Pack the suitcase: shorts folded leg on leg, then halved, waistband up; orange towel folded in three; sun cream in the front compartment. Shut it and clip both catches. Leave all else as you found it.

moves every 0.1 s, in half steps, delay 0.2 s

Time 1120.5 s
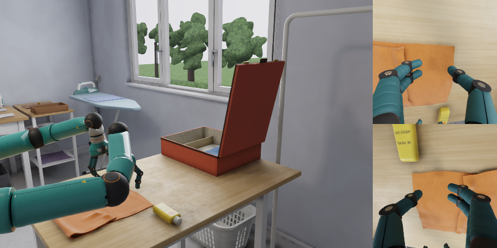C515 R444636518511599509425514435050t500466646i512533647m488533647e446600442 L409637558511599509575486565050t500534645i512467647m488467646e334601571

R518514516497500503500t500505499i500496499m500496499e495484512 L514514512497500503500t500494499i500504499m500504499e505492497
R527522523495500506500t500502500i500498500m500498500e491492523 L521522518495500506500t500498500i500502500m500502500e512488492
R534528531494500508500t500506499i500496499m500496500 L525528524494500508500t500494499i500505500m500505500e522496487
R537532534494500508500t500499500i500500501m500500501 L527530523494500508500t500501501i500500501m500500501
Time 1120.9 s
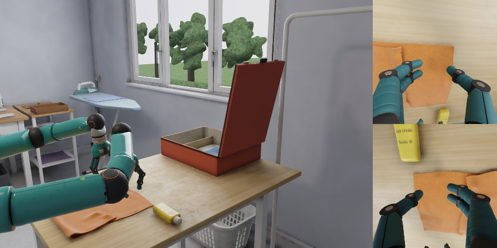C515 R448640521507600506425509435045t500469645i512531646m488531646e445598444 L412641561507600506575491565045t500531645i512469646m488469646e336600570

R537530534495500506500i500501500 L526530525495500506500
R535526530495500506500i500501500m500501500 L525526524496500505500
R529522525496500505500 L522522521496500505500t500501500i500499500
R521518518497500503500 L517518514497500503500
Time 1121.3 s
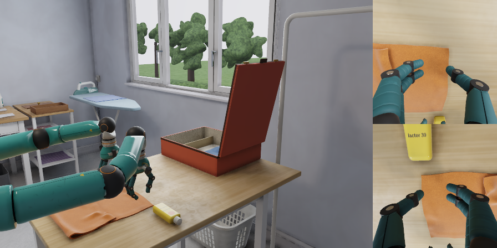C515 R455646528502600502424503435045t500469645i512531647m488531647e440599454 L417646565502600502576497565045t500531646i512470647m488469647e342601566

R515512513499500502500 L511512509499500502500
R506506508 L505506504499500502500
hold
R500500500498500499500
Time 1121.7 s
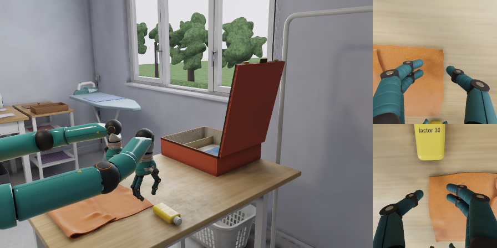C515 R458648531500600500424500435045t500468645i512531646m488531647e436599460 L420649567500600500576500565045t500532646i512469647m488469647e346601563

hold
hold
hold
hold
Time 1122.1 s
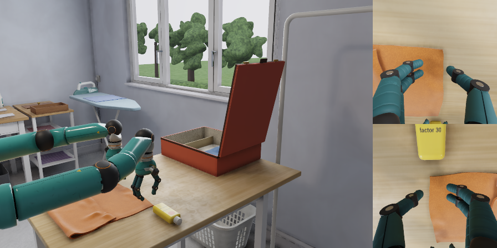C515 R458648531500600500424500435045t500468645i512531646m488531647e436599460 L420649567500600500576500565045t500532646i512469647m488469647e346601563

L502498501
R500498500
hold
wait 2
R500514497 L500514500
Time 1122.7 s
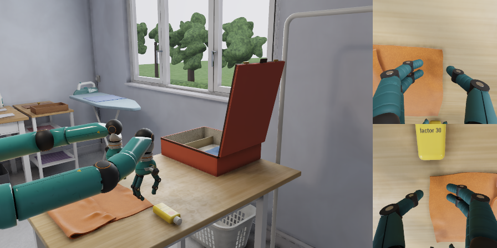C515 R458648531500600500424500435045t500468645i512531646m488531647e436599460 L420649568500600500576500565045t500532646i512469647m488469647e346601563

R498528496502500501500 L500528500
R498534496 L499534502
R497530497 L499528502
R497520497 L499518502
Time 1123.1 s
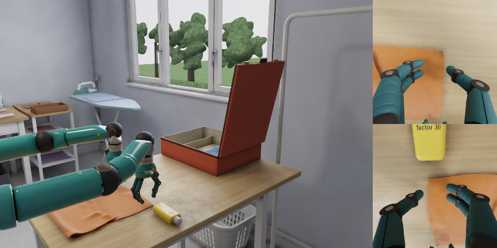C515 R458654530500600500424500435045t500468645i512531646m488531647e437602459 L420654568500600500576500565045t500532646i512469647m488469647e346604563

hold
hold
hold
R500504500 L500504500
R500506500 L500506500
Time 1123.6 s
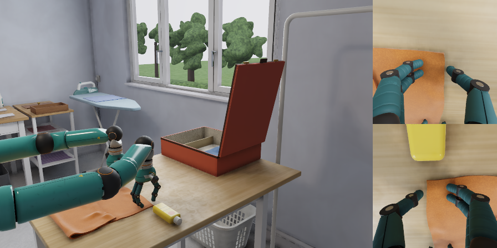C515 R458655530500600500424500435045t500468645i512530646m488531646e437603458 L420656568500600500576500565045t500532646i512469647m488469647e345605563

R500508500 L500506500
R500508500 L500508500
L500508500
R500508500i500501501 Lm500499500
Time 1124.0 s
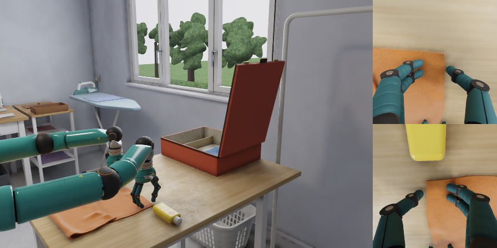C515 R458656530500600500424500435045t500468645i512530646m488531646e437603458 L420657568500600500576500565045t500532646i512470646m488470647e345605563

hold
Ri500502501 L502508501m500499500
R502508501m500501501 Li500499500
hold
Lm500499500
Ri500502501
Rt500504500i500497501m500496500 Lt500495500i500503501m500503501
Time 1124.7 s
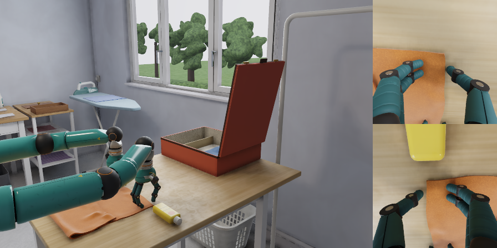C515 R458656530499600500424500435045t500468645i512530646m488531646e437603459 L420657568500600499576500565045t500532646i512469646m488469646e346605563

Ri500496500m500495500 Li500504501m500504501
Rt500504500i500495500 Lt500494499m500505500
Rt500504500i500495500m500495500 L502508501t500494500i500505500m500505500
Rt500504500i500495500m500495500 Lt500495500i500505500m500506500
Rt500504500 Lt500495500i500505500
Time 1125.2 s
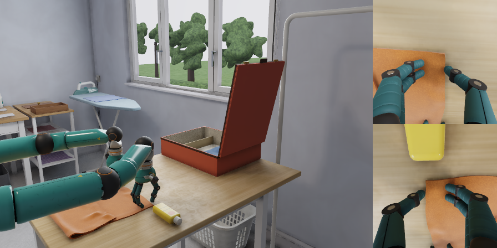C515 R457656530499600500424499435036t500474645i512526646m488527646e437603459 L420657567500600499576501565034t500524645i512472647m488473647e346605563

Rt500504500i500496500m500495500 Lt500495500i500505500m500505500
Rt500504500i500496500 Lt500495500i500505500m500505500
Rt500504500i500496500m500495500 Lt500495500i500505500m500505500
Rt500504500i500496500 Lt500495500i500505500m500505500
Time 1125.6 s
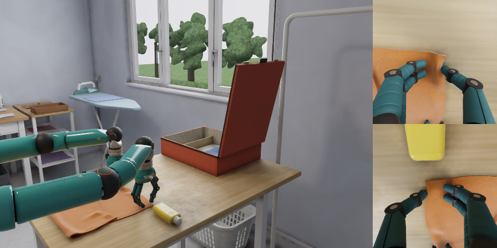C515 R457656530499600500424500435027t500479645i512523646m488523646e437603459 L420657567500600499576500565023t500518645i512477646m488478647e346605563

Rt500504500i500496500m500496500 Lt500495500i500504500m500505500
R503510500t500504500m500496500 Lt500495500i500504500m500505500
Rt500504500i500496500m500496500 Lt500495500i500504500m500505500
Rt500504500m500496500 Lt500495500i500504500m500505500
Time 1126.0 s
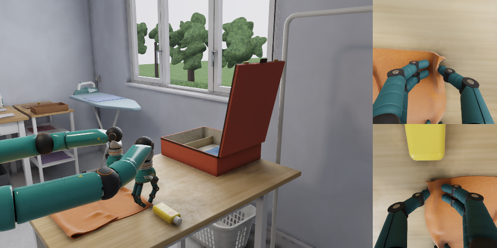C515 R457656530499600500424500435019t500483645i512520646m488520646e437604458 L420657567500600499576500565013t500512645i512482646m488482647e346605563

Rt500504501i500497501m500496501 Lt500495500i500504501m500505500
Rt500504501i500497501m500496501 Lt500495500i500504501m500505500
Rt500505500i500496500m500496500 Lt500494500i500505500m500506500
Rt500506500i500495500m500494500 Lt500493499i500506499m500506499
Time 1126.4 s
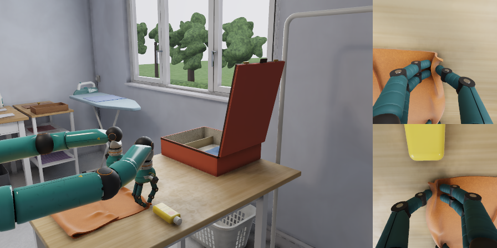C515 R457656529499600500424500435012t500487646i512517646m488517647e437604458 L420657567500600500576500565007t500509646i512485647m488485647e346605563

R504508501t500506500 Lt500497499i500506500m500504500
Rt500506500i500496501m500495500 Lm500502499
Rt500507499i500495500m500500499 Lt500491496i500505498m500507498
Rt500503499i500494500 Lt500480490i500513494m500515494
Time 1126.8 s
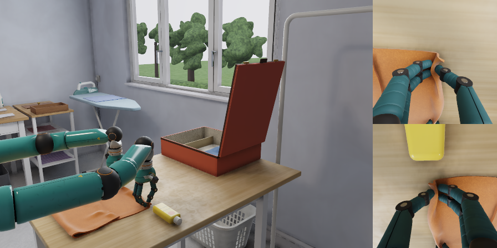C515 R457656529499600500424500435005t500492647i512514647m488514647e437603458 L420657567500600500576500565005t500508647i512487648m488486648e346605563

Rt500509496i500494498m500494498 Lt500471483i500520490m500522490
Rt500519490i500486494m500485495 Lt500470481i500521490m500523489
Rt500528483i500479490m500477491 L500508500502500501500
Rt500530480i500478489m500477489
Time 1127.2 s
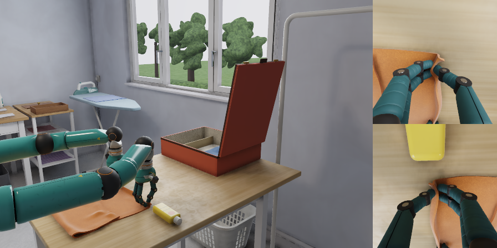C515 R458656530500600500424500435002t500494647i512512647m488513646e437603458 L420657568500600500576500565000t500504646i512489646m488488646e346605563

R500508500m500478490
Rt500529481 L500508503
R500510500
hold
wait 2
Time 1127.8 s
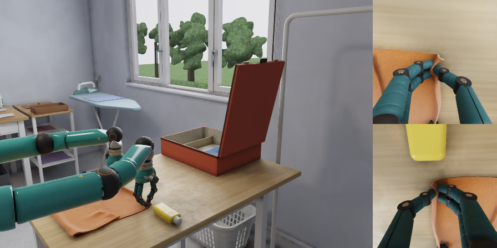C515 R458656530500600501424500435001t500494646i512512646m488511646e437603458 L420657568500600500576500565000t500504646i512489646m488489646e346605563

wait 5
L499510502
hold
L499508502
hold
hold
R500508500
hold
hold
hold
R500510500
hold
hold
hold
R497498497501500498500 L497498500501500498500
R494486495 L494486498
R492470491503500497500 L490470494503498497500t500473482
R486458488504500495500 L486456488504498495500
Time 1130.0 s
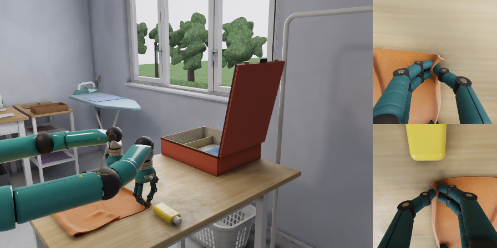C515 R457655529500600501424501435000t500494646i512512646m488511646e438603457 L419656567501600501576499565000t500504646i512489646m488489646e345605564

R483454486504500493500 L483454486505500494500
R482458484504500493500 L483458486505500494500
R480462483504500495500 L482462484504500495500
R481466482504500495500 L479466482504500495500
